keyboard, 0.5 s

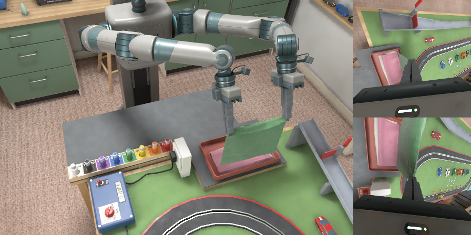R 198 848 699, 15 88 -45, 29 -47 -83, 2. L 421 851 776, 15 89 -44, 29 -46 -84, 2. Camera 1130, 1 75 66, 100 -1 0

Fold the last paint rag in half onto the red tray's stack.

R> a2 s1 x1 L> a3 x1
